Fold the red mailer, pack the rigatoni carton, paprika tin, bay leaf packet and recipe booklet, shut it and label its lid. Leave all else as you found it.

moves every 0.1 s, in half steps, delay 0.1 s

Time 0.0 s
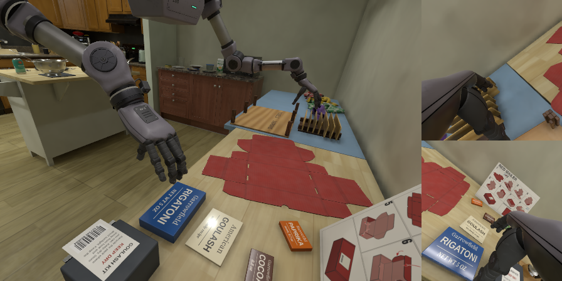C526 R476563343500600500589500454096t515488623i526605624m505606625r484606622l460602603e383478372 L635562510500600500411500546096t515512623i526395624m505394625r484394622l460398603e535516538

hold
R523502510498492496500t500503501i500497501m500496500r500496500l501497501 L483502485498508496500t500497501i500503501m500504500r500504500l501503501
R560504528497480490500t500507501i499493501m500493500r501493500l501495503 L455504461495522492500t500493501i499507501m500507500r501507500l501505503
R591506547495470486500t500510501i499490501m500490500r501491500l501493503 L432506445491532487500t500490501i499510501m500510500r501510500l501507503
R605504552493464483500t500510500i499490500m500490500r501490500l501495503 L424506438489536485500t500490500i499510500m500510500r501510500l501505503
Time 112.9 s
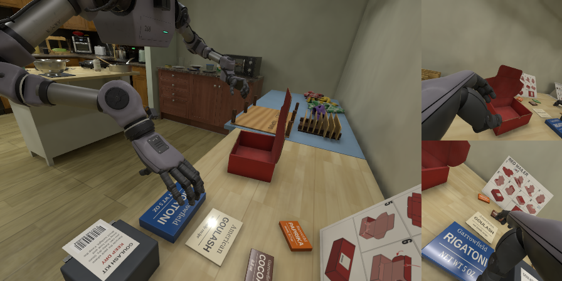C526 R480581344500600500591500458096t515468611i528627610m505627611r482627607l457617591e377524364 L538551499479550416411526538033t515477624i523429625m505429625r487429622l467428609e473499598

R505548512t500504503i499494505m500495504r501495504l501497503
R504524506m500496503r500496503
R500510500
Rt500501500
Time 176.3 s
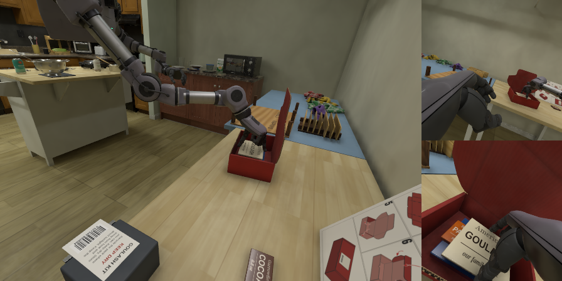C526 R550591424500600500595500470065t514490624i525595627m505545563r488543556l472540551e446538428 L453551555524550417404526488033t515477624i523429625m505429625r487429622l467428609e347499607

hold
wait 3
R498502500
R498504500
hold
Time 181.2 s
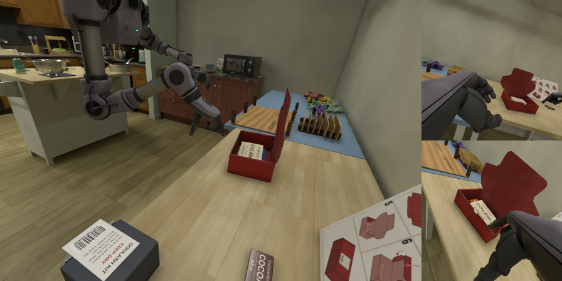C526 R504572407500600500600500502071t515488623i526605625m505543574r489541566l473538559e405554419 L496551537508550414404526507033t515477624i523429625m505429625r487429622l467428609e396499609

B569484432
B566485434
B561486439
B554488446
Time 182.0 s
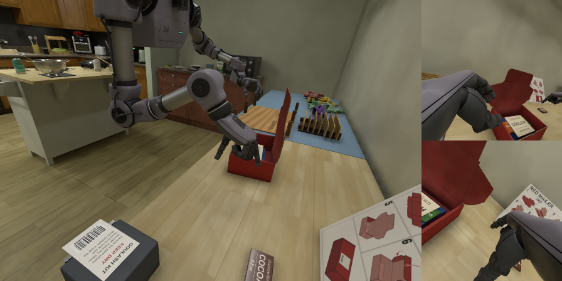C526 R525571365500600500596500471071t515488623i526605625m505543574r489541566l473538559e434554406 L556550491481550416410526536033t515477624i523429625m505429625r487429622l467428609e486499589

hold
hold
hold
hold
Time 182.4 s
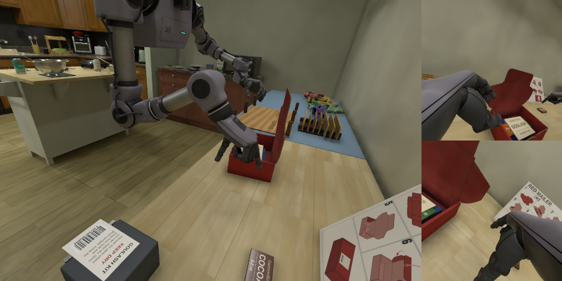C526 R524572364500600500595500470071t515488623i526605625m505543574r489541566l473538559e436554405 L557551489480550416411526537033t515477624i523429625m505429625r487429622l467428609e491499587

hold
hold
hold
Rm500500502
Rm500502515r500498508l500499503
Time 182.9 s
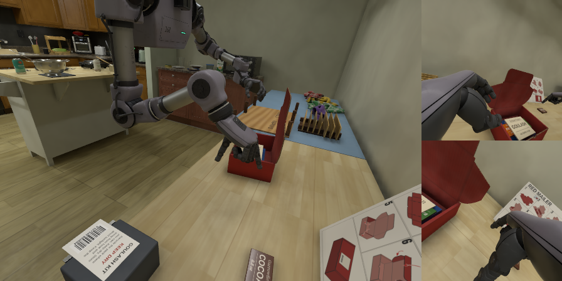C526 R525572364500600500595500470071t515488623i526605625m505543574r489541566l473538559e436554405 L557551489480550416411526537033t515477624i523429625m505429625r487429622l467428609e491499587

Rm500519539r500504532l501497518
Ri500501500m500543546r498536552l497516542
Rm500552531r495564543l490551543
Rm500538510r495558520l487564521
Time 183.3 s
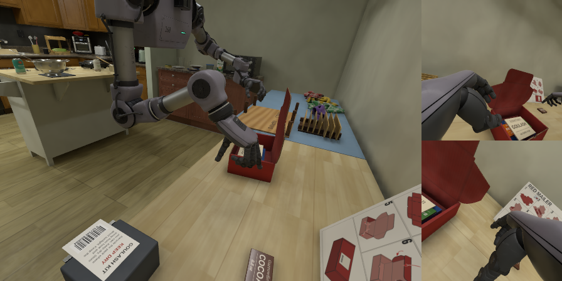C526 R525572364500600500595500470086t515488623i526605625m505573622r488560614l472544595e436554405 L557551489480550416411526537033t515477624i523429625m505429625r487429622l467428609e491499587

Rm500522500r498525502l491544500
Rm500511500r499510498l496518494
Ri500499500m500499500r500503499l500502499
R506494496510500495500t500504501i500496501m500492500r500499499l501497502 L508504497504500502500
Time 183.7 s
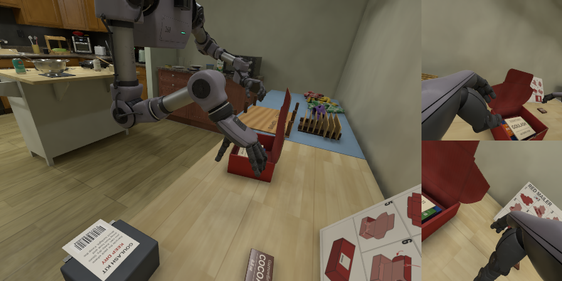C526 R525572364500600500595500470096t515488623i526604625m505605626r484604622l461600605e436554405 L557551489480550416411526537033t515477624i523429625m505429625r487429622l467428609e491499587

R515486493525498490500t500507501i499493500m500489499r501493500l501495502 L521508493508498503500
R519478489533496486500t500509501i499493499m500489500r501491500l501494503 L531510486510496503500
R521476489537496485500t500510500i499494498m500489500r501490500l501493503 L533510486510496505500
R521478493539496485500t500510500i499494499m500489500r501490500l502492502 L535510491512494505500
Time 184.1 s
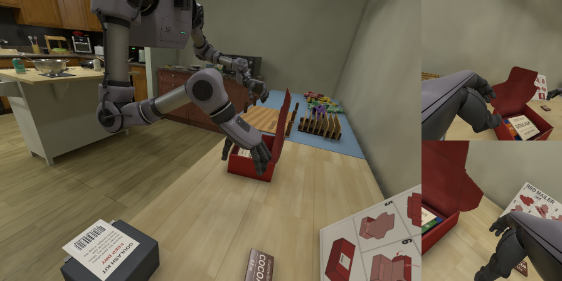C526 R528569363506599516596498471080t515497624i525593626m505591625r485596622l462592608e432554391 L562552488480554418410522537033t515477624i523429625m505429625r487429622l467428609e488507584

R521478493539498485500t500510500i499492500m500490500r501489500l502491501 L535510493512494505500
R523478492539498485500t500511500i499490500m500490500r501489500l502491500 L535510491512494503500
R523478492539498483500t500511500i499490500m500490500r501489500l502491500 L535512491512494503500
R523480492539496483500t500511500i499490500m500495500r501490500l502491500 L535512491512496505500
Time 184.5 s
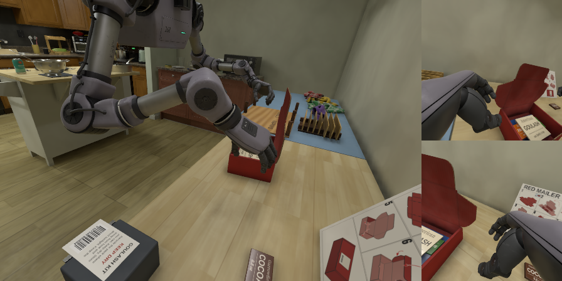C526 R533563363517588544596495473052t515512624i524581625m505576625r486580622l465579609e424544363 L570555486480560423408515535033t515477624i523429625m505429625r487429622l467428609e485525572

R521482491539496483500t500510500i499490500m500495500r500495500l501495500 L533512488512496505500
R527482494539498485500t500503500i500495500r500495500l501496500 L535510489510496505500
R530484496539500485500t500503500i500496500m500498500 L535510483504496504500
R540490507539500485500t500501500i500499500 L536508471493498508500
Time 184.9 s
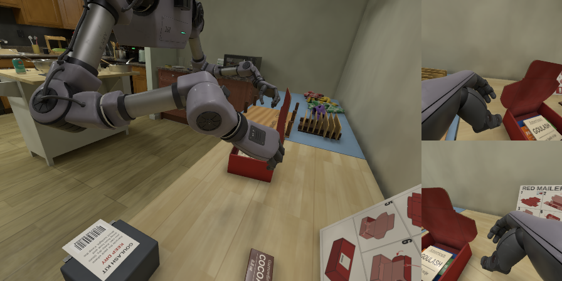C526 R538559362523573564596493473037t515520624i523573625m505571625r487573622l467573609e422538353 L576557484480564426407510534033t515477624i523429625m505429625r487429622l467428609e487533564

R549496516539500487500t501510498i500495499m500498499 L535506458481498511500
R557500522539502491500t500501500i500499500m500500501 L534506450471498514500
R557502522535502493500t500499500i500501500m500501500l500501500 L532504450469498514500
R543504519527502494500t499497501i500502501l500500499 L523504462475498510500
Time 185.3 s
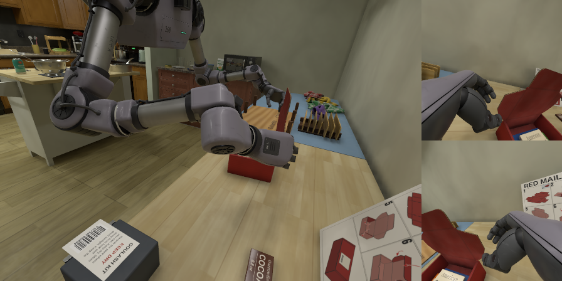C526 R548558366529551581595493471031t515524624i523570625m505570625r487572622l467572609e430540355 L583558475476551417405507532033t515477624i523429625m505429625r487429622l467428609e493541550

R523502510514500495500l500500499 L514502479488498505500
R508502503506500498500l500499500 L505502492496500502500
Rl500500501 L500500498498500500500
hold
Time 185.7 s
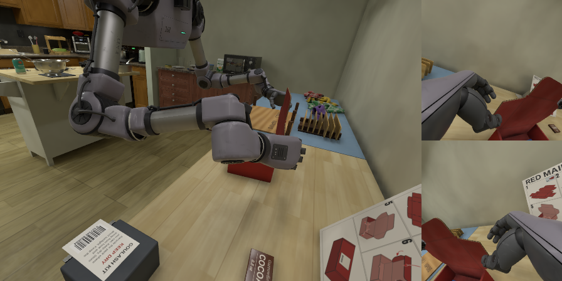C526 R553558368530542586595493470034t515522625i523571626m505571625r487572622l467572609e437543359 L585558470475542413405507531033t515477624i523429625m505429625r487429622l467428609e496544544

hold
hold
R500500500
R503500508 L499500492
R510500529 L492500469500498500500
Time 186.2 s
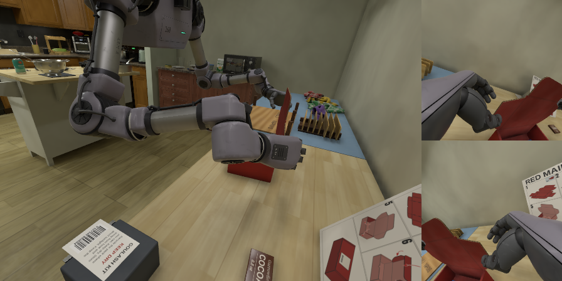C526 R553558368530542586595493470034t515522625i523571626m505571625r487572622l467572610e437543359 L585558470475542413405507530033t515477624i523429625m505429625r487429622l467428609e495544544

R518500549500502502500 L486500449500496502500
R522500558 L482500439
R520500554 L486498445502498502500
R512498531 L492498467
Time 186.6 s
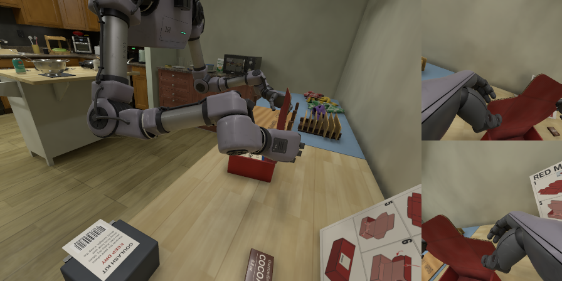C526 R556558378530542585595494469034t515522625i523571626m505571625r487572622l467572610e440548368 L582558460476542412404506529033t515477624i523429625m505429625r487429622l467428609e492549534

L497500488
R500500500
R500502500502500500500t500503500i500496500m500498501r500497500l500498500 Lt500497500i500501500m500502500r500503500l500502500
Rt500506500i499494500m500496501r500495500l501496500 Lt500495500i500504500m500505500r501506500l501505500
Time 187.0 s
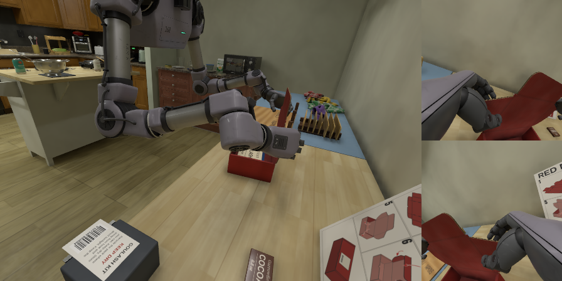C526 R557558381530543585595494469034t515522625i523571626m505571625r487571622l467572610e442550373 L582558458476542412404505528033t515477624i523429625m505429625r487429622l467428609e491550529

Ri499494500m500495500r500495500l501496500
Rt500505500i499494500m500494500r500495500l501495500 Lt500496500i500503500m500505500r501506500l501505500
Rt500505500i499493500m500494500r500495500l501495500 Lt500496500i500503500m500505500r501506500l501505500
Rt500505500i499493500m500494500r500495500l501494500 Lt500496500i500503500m500505500r501506500l501505500
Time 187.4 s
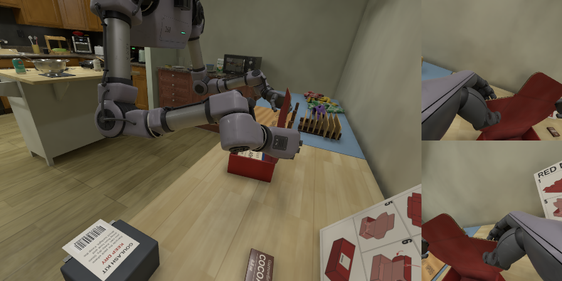C526 R557558381530542586595494469020t515529625i522563626m505565626r488565622l468566610e442550373 L582558458476542412404505528022t515471624i522433625m505435625r488436622l468434609e491550529

Rt500505500i499493500m500494500r500495500l501494500 Lt500496500i500503500m500505500r501506500l501505500
Rt500505500m500494500r500495500l501494500 Lt500496500i500504500m500505500r501506500l501505500
Rt500505500i500499499m500494500r500495500l501494500 Lt500496500m500505500r501506499l501505500
Rt500505500m500494499r500495500l501494500 Lt500496500i500504500m500505500r501506499l501506500
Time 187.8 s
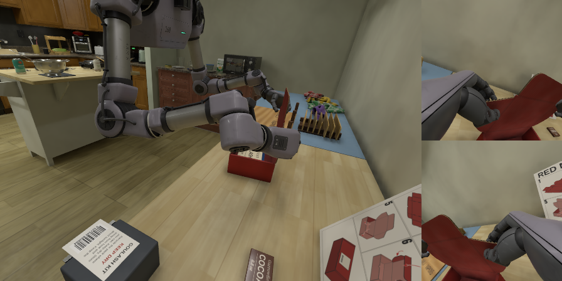C526 R557558381530542586595494469006t515535625i521556626m505557626r488558622l470558610e442550373 L582558458476542412404505528012t515466624i522437625m505442625r488444622l469441609e491550529

Rt500505500m500494500r500495500l501495500 Lt500496500i500504500m500505500l501506500
Rt500505500r500495500 Lt500495500i500504500m500505500r500500499
Rt501510496i500495498m500497498r500495500l501497499 Lt500495500i500504500m500504500r500499500
Rt503524489i499488495m500494495 Lt500501500i500504501m500501500
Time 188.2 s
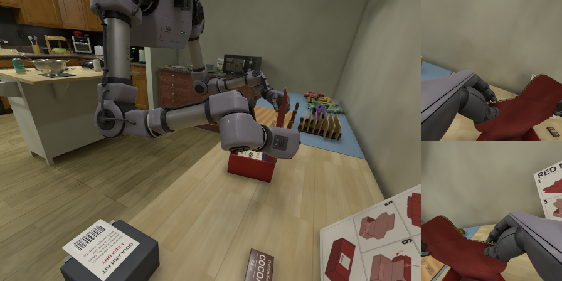C526 R557558380530542586595494469001t515539625i521557625m505553627r489553622l471553610e442550373 L582558457476542412404505528003t515462625i521442625m505447626r489447621l471447610e491550529

Rt505535480i499482492m500490493r501493497 Li500504500
Rt506536480m500489494r501492496 Li499506500
Rm500488494 Lt501487496i500505498m500505498r500501499l501503500
Rt506534480i499483492 Lt503472489i499511494m500509496r500503499
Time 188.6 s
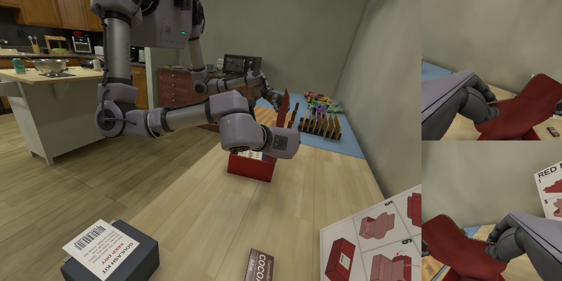C526 R557558381530542586595494469000t514541624i521553624m505553625r489552622l471551609e442550373 L582558458476542412404505528000t515462624i521447626m505448626r489447621l471448610e491550529

R500500500500500502500 Lt506462480i499518490m500512494r500504498
Lt506463480i498519490m500513493r500504498l500504499
Lm500514492r500504498
Ll500503499
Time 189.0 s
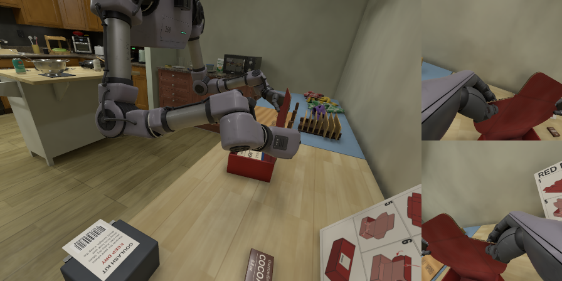C526 R558558381530542585595494469000t515542623i521554624m505553625r489552622l471551609e442550373 L582558457476542413404506529000t515459624i521447625m505447626r489448621l471451610e491550529

Ll500502499
Ll500502499
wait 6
R498498500
L500500502
hold
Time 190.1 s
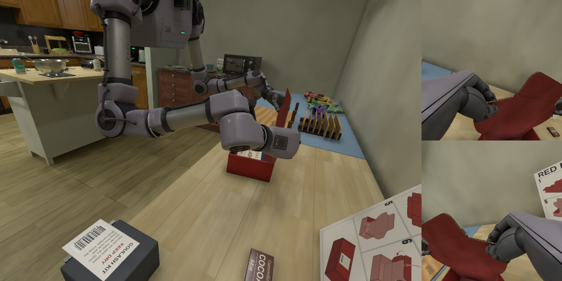C526 R557558381530542585595494469000t515542623i521554624m505553625r489552622l471551609e442550373 L582558457476542412404506529000t515459624i521447625m505448626r489448621l472451609e491550529

hold
R490500503498512494500t506533482 L488500505496488496500
R477502508499524488500 L477502506495478490500
R463506513499530486500 L465506509493474487500l499502499
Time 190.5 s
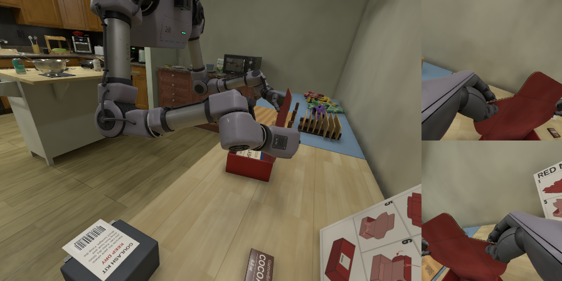C526 R557558381533542584594493467000t515542623i521554624m505553625r489551622l471551609e440550374 L582558458479542411404507526000t515459624i521446625m505448626r489449621l472451609e489551529

R465506515499532486500 L465506507491472487500l499502499
R469506516501532484500 L466508505491470487500t506465480l499502500
R466510520501530482500 L460510505489470487500l499501500
R462514523501530482500 L454514503489470487500m500514492l499502499
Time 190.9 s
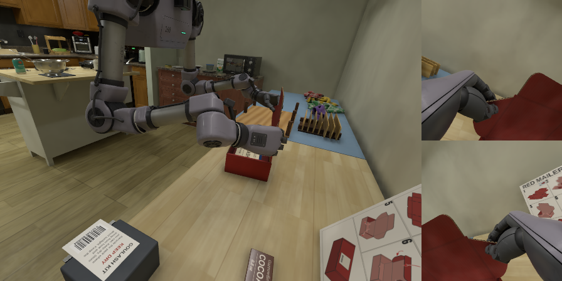C526 R551558383555538575583483447000t515542624i521554624m505553625r489551622l471551609e427552387 L576558459501538407402517506000t515459624i521446625m505448626r489449620l471451609e472552527

R464516529503528482500 L452516498487472487500l499503499
R467518536503526484500 L453518491487474489500l499502499
R471520540503522484500t504526487i499487494m500491495r500495497 L453520487489476491500t504473487i499516493m500511494r500502499l499500500
R480516531503514490500t501509497i500495498m500497499r500499500 L467516490492486495500t501491497i499506498m500504499r500499500
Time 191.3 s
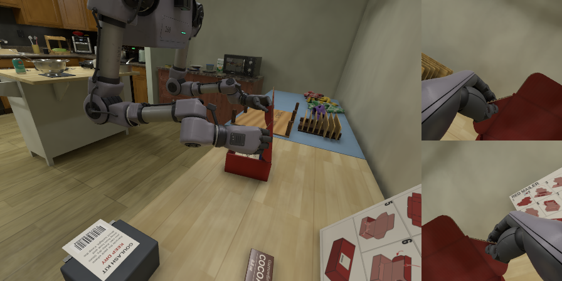C526 R545560387573529562568473432000t515542624i521554624m505552625r489550621l471551609e417551404 L568560460523529407405527485000t515458624i521445625m505448626r489450620l472453608e454551519

R491512517t499500500i500499500m500501501r500503501 L480512493t499501500i500501500m500500501r500498501l500498501
R497506508t499500500i500500499m500501500l500501500 L490508493i500500499m500499500r500498501l500498500
R498506506t500501499i500499500 L492508495i500502499m500501499r500499500l500499500
R495506508i500499500r500501500 L490508495i500502499m500501499r500499500
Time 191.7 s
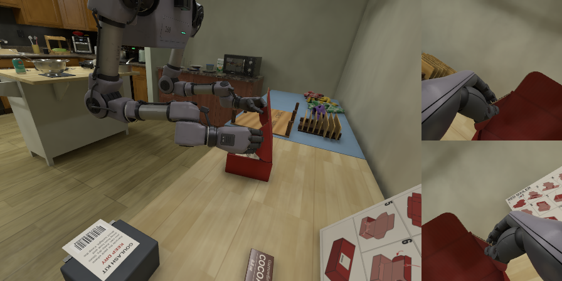C526 R541562390579525557562471427001t515539624i521556625m505554625r489552622l471551609e413550410 L564562459531525408407528477001t515461624i521443626m505446626r489448621l471451609e447550516

R495506510t500500499i500501500m500502500r500502500l500502500 L490508493t500501500i500500499m500499500r500498500l500498500
R497506512t499495500i500504500m500506501r499506500l499505500 L491508491t500505500i500496500m500495500r499494500l499495500
R499504514t499497500i500502500m500505500r500504500 L489506489t500502500i500499500m500496500r500497500
R499504516t500495501i500505500m500508500r499507500l499506500 L489506487t500505500i500498500m500494499r500495501l498492501
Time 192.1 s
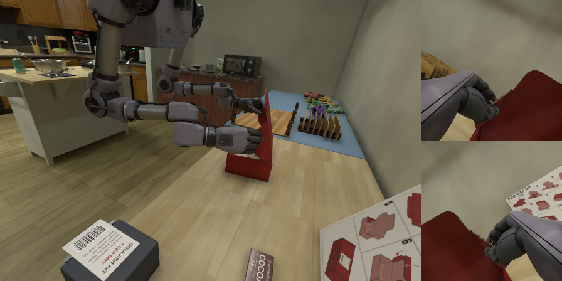C526 R540563392578525557562471427008t515537624i522560625m505558626r488556622l470555609e412549412 L562563459530525408407528477008t515464624i522439626m505442626r488444620l471447609e445549515

R499504516m500504500l499506500 L491506487t500502500l499493501
R499504518t500494500i501507500m500504500r499507500l498508500 L489506485t500505500i500497499m500496499r499494501l499493500
R501504518t500497500i500504500m500501500r500503500l499505501 L489506485t500503500i500500499m500499500r500497500
R501506518t500495500i501506500m500503500r500505500l499506501 L489506485t500505500i500498499m500498500r500495500l499494500
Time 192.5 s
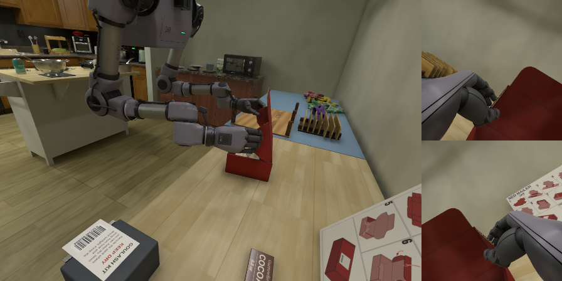C526 R540563394578525557562471427018t515533624i522566625m505563625r488562622l469562609e412549415 L560563457530525408407528477016t515467624i522434626m505437625r488440621l469440609e444549513

R501506520r500503500l499503500 L489506483i500502499l499496500
R501504520t500494500i501506500m500505500r500506500l499505500 L487504483t500506500i500499499m500495500r499494500l499494500
R501504520t500497500i500503500r500503500l499503500 L487504481t500503500i500502499m500497500r500497500l499497500
R503504520t500494500i500504500m500506499r500505500l499505500 L489504479t500505500i500502498m500495500r500495500l499495500
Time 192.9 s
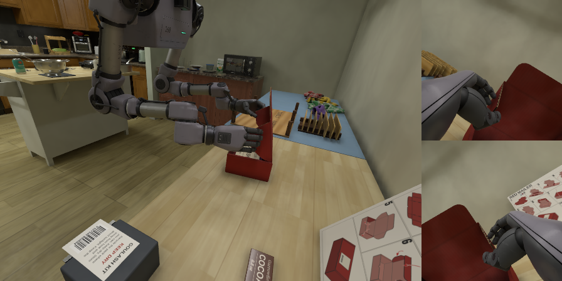C526 R540564398578525557562471427031t515526624i523576625m505569626r487569622l467569610e413548420 L558564454530525408407528477029t515473624i523426626m505433625r487433621l468432609e441548509

R505504520t500492500i500505499m500507499r499507500l499507500 L491504481t500507500i500500499m500493500r499493500l499493500
R503502516t500491500i501506499m500508500r499509500l498508500 L493504487t500510500i500495499m500491500r499490500l498491500
Rm500505500 Li501494500m500493500l499493500
Ri500499500m500502500 Li500496500m500496500
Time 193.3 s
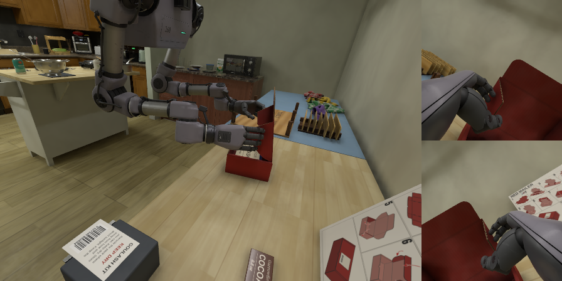C526 R540564401578525557562471427050t515518624i524587624m505578625r487577622l466577610e413547423 L556564451530525408407528477044t515482624i523421624m505424625r487424621l466424609e440548506

Ri500496501
Rt500499500i499494501
R502502502i499492501 L500500498i500501501
R497500484500492502500t500504500i500496501r500498500l500499500 L505498518502504500500m500499500r500499500l500499500
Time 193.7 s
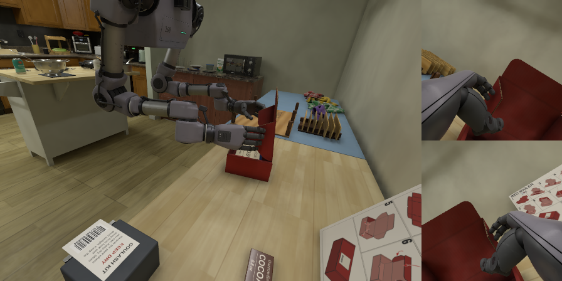C526 R540564401578525557562471427053t515516624i524588625m505579625r486579622l465578610e413547423 L556564451530525408407528477049t515485624i524418624m505422625r486422621l465421609e440548506

R486496443496480504500t501508499i500495500m500499500r500501500l500501500 L516494557506514500500
R484490417494472506500r500499500l500499500 L528490578508524501500i500502500
R498488420493466510500t500496500i499494499m500500501r500501500l500501500 L539488567510530503500i500502500
R519486437493466512500i500495500m500501500 L547486544512532503500
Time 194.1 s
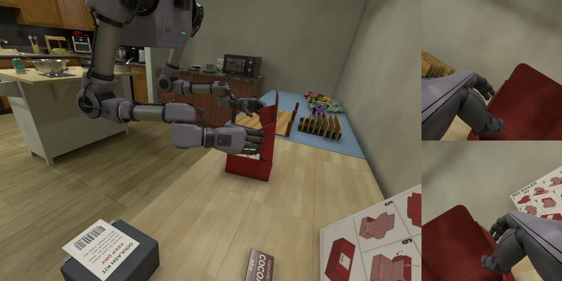C526 R537563389569529566573472437043t516522623i524582625m505578625r486578622l465578610e409548392 L559563462519529406405528490049t515485624i524420625m505421625r486421621l465421609e452548532

R534486450491464511500 L554486524512534505500i500501500
R541486459493464512500 L555486512514534505500
R543488465493464512500 L556488506514534505500
R544488471491464509500 L552488498512536505500
